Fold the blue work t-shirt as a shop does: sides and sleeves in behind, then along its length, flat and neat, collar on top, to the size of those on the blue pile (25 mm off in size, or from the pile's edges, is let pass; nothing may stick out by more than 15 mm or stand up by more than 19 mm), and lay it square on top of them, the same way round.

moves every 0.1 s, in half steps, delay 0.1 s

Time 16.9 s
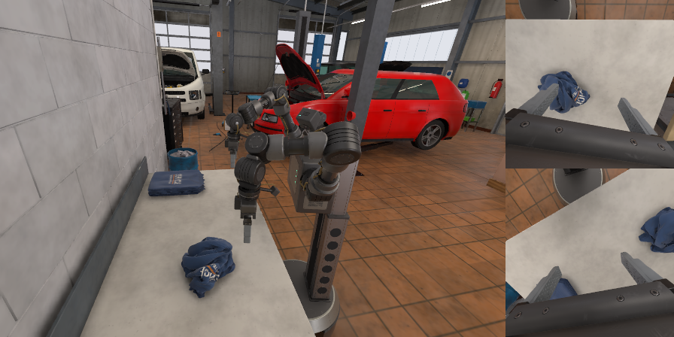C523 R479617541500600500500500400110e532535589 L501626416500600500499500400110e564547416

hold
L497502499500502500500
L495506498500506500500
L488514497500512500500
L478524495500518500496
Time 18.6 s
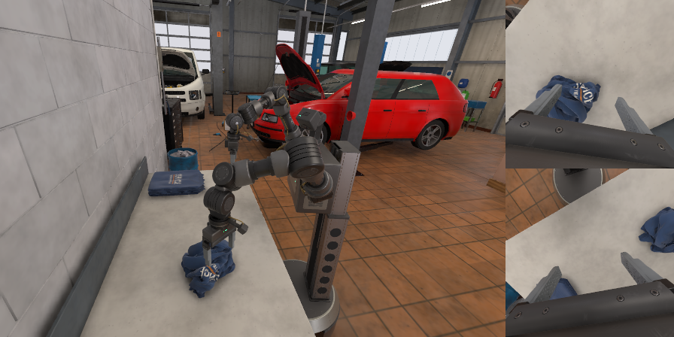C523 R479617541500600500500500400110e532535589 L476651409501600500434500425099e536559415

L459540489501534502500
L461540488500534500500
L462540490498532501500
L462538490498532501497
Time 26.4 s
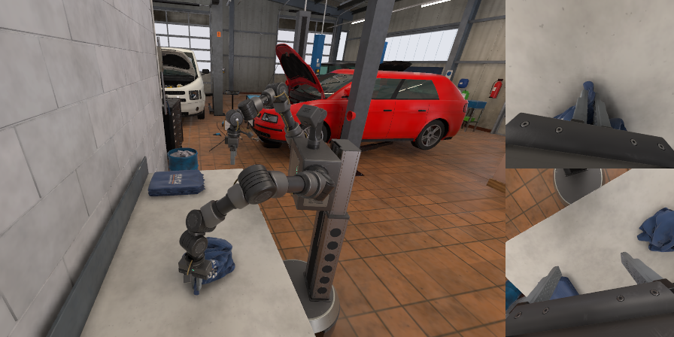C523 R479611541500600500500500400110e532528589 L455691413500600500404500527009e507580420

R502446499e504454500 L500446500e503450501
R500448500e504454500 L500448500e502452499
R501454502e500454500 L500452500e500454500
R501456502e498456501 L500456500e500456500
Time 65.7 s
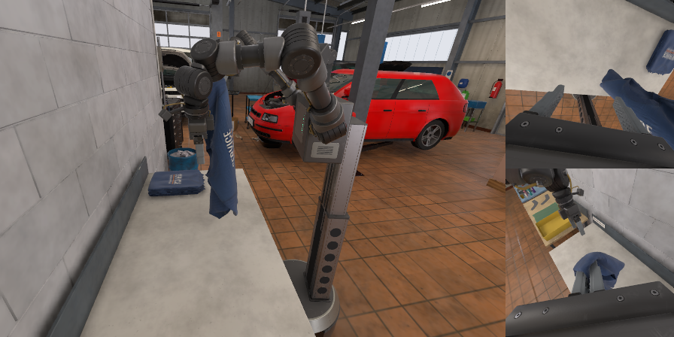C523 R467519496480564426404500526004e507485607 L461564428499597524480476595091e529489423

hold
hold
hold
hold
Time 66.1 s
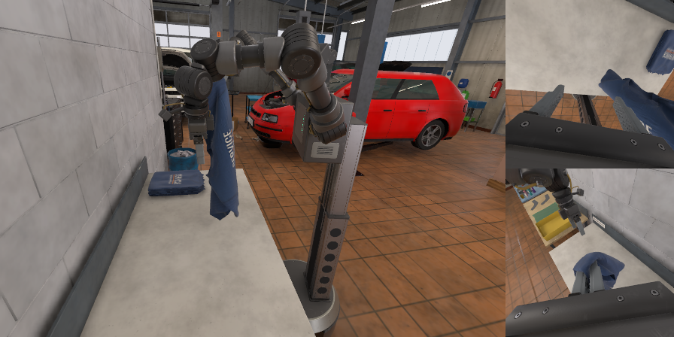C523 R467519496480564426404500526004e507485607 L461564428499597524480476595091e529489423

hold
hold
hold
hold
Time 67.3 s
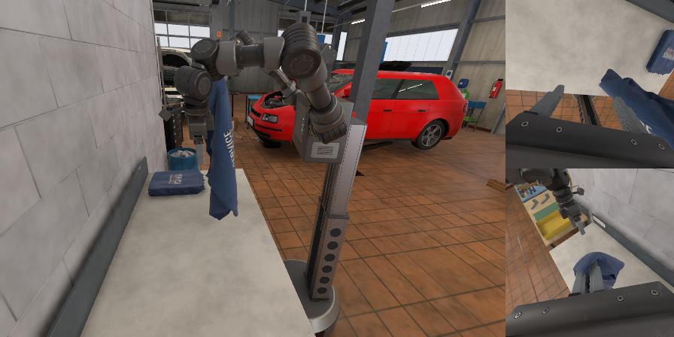C523 R467519497481565426403500525004e507484607 L461564428499597524480476595091e529489423

R503500514503488501500
R504502518505484502500
R505502520505480502500
R505502520505480502500
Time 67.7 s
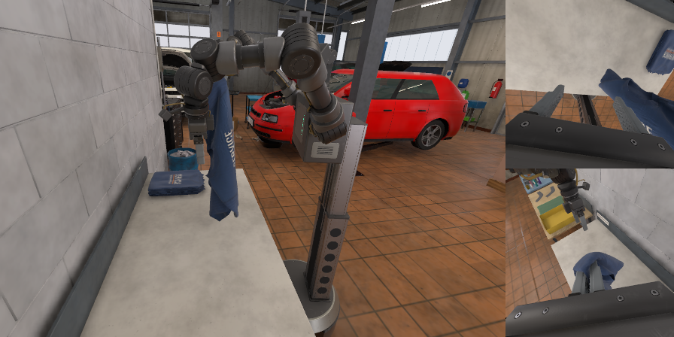C523 R468519500488567426401498514004e507485608 L461564428499597524480476595091e529489423

R505502520505480502500
R505502520505480502500
R506502522505478502500
R506504522505480502500
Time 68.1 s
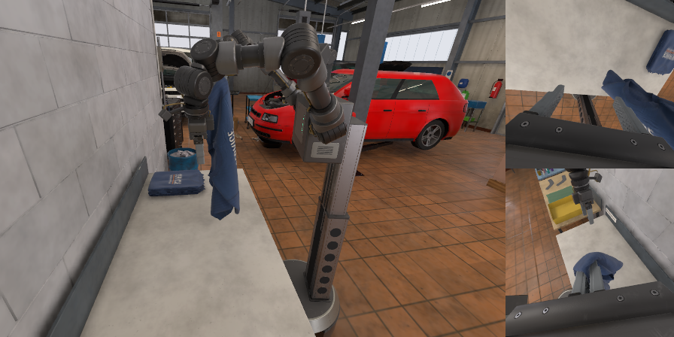C523 R468520503496569428400496502004e507485609 L461564428499597524480476595091e529489423

R506504522506480504500
R505502520508480503500
R505502520507478501500
R505502520505478502500 L502500499
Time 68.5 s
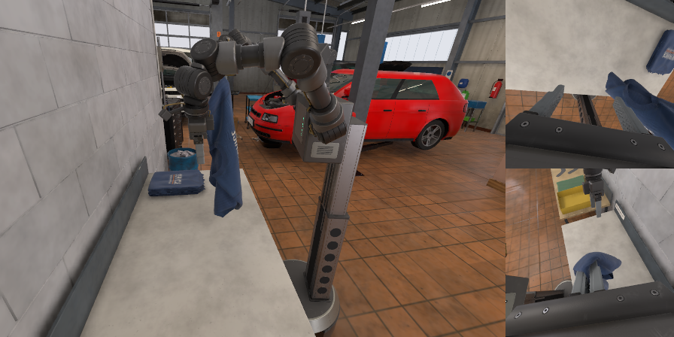C523 R469521508506573432401495485004e507485609 L461564429499597524480476595091e529489423

R506504522505480502500
R504502522506480504500
R504502522506480504500
R506502522505480502500
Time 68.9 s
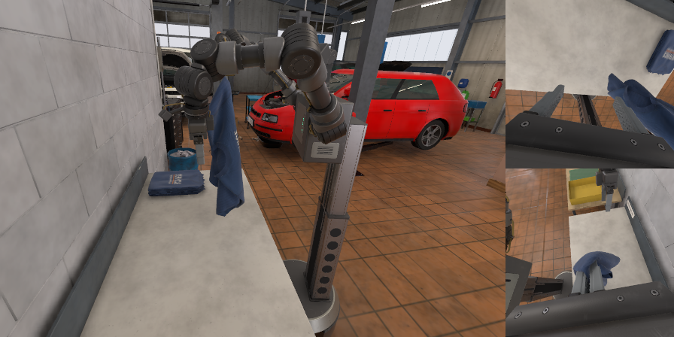C523 R470522512514576436405493471004e507484609 L461564428499597524480476595091e529489422

R506504522507480501500
R506504522507480501500
R503504521505480502500
R503502521505478502500
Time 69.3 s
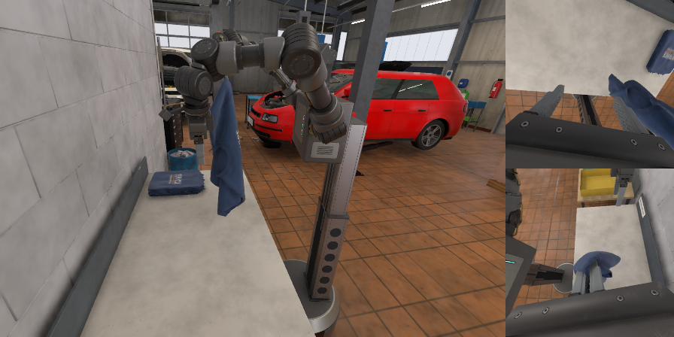C523 R471523516522578442410494458004e508484607 L462564428499597524480476595091e529489423

R504502522506478504500
R504502522506480504500
R506502522505480502500
R504502522507480501500
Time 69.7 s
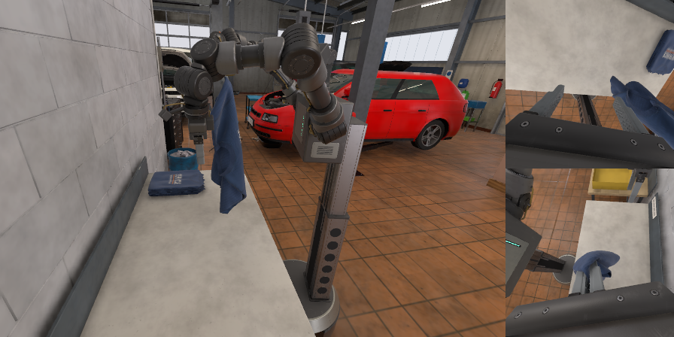C523 R472523521528581449417494445004e509483604 L462564428499597524480476595091e529489423

R504504522507478501500
R504504522508480503500
R504504522506480504500
R504502522505480502500
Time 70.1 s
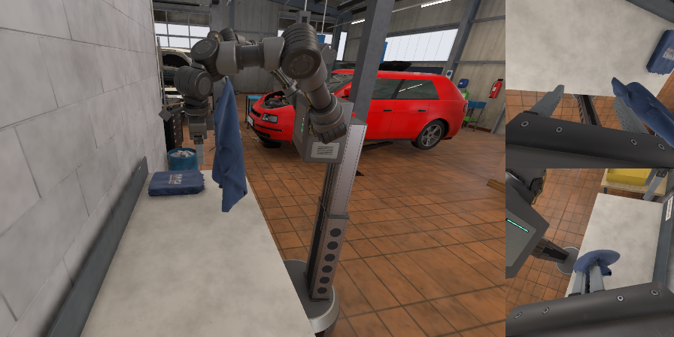C523 R472524524533584456424496435004e510482602 L461564428499597524480476595091e529489423

R505502524505478502500
R503502525505478502500
R502502523507480501500
R502502523507480501500
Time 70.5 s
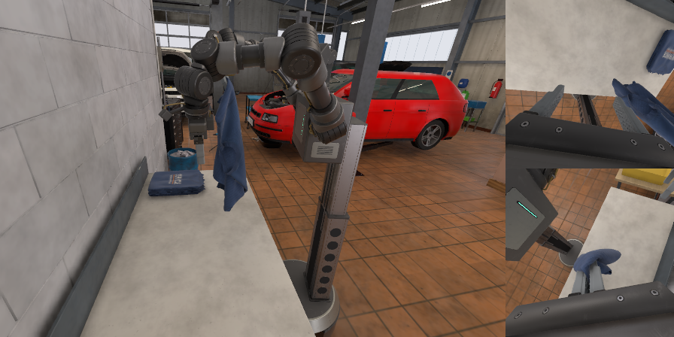C523 R473525530538586466436498423004e511482599 L462564428499597524480476595091e529489423

R503502521506480504500
R503502521506482504500
R504502518505484502500
R503500514503488501500
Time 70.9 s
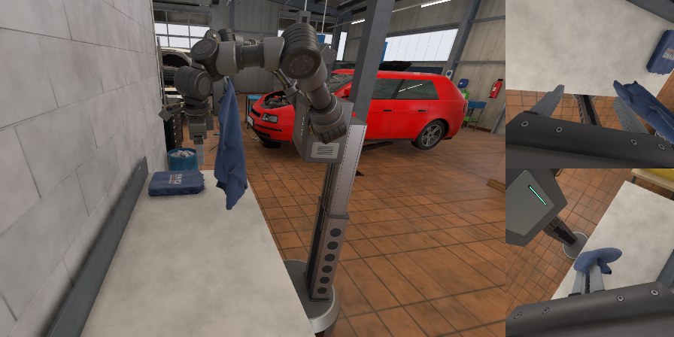C523 R474525534540588475447500415004e512481596 L462564428499597524480476595091e529489423

R500500509502492499500
R500500504
hold
hold
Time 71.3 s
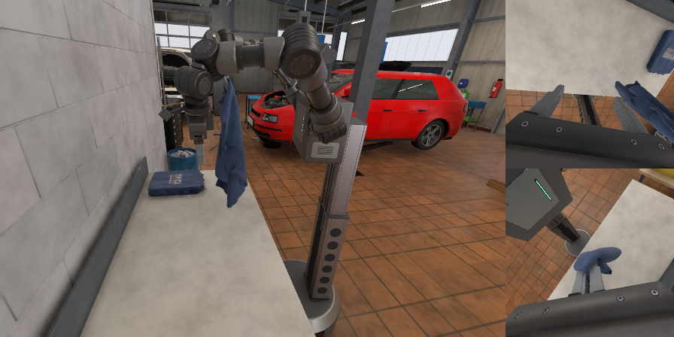C523 R474525535541588477450501414004e512481596 L461564428499597524480476595091e529489423

hold
hold
hold
R501498502
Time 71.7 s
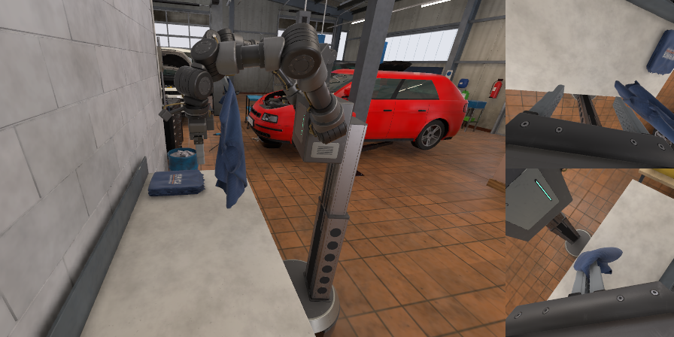C523 R474525535541588477449501414004e512481596 L462564428499597524480476595091e529489423

hold
hold
hold
hold
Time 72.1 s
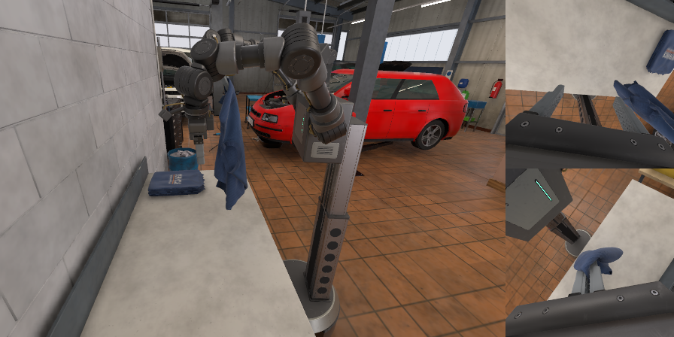C523 R474525535541588477449501414004e512481596 L461564428499597524480476595091e529489423

L502498499
L504494494501500502500
L507490488504500503500
L513484480504498505500
